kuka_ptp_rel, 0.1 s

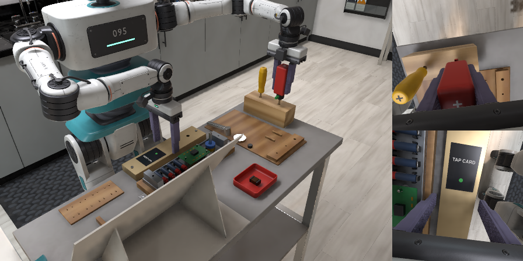R joints 84 12 -96 110 -98 86 4, 331 14 46, 0 0 -100, -100 -7 0, 85. L joints 99 73 -96 90 -87 94 -69, 447 463 139, -2 0 -100, 100 7 -2, 42. Torso joints 391. Base. Camera 1088 -489 696, -64 53 -55, 65 76 -2

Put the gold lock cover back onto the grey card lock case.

R: PTP_REL {A1 -0.56, A2 -0.06, A3 -0.61, A4 -0.27, A5 -0.74, A6 -0.51, A7 -0.06}
L: GRIP(31.8)
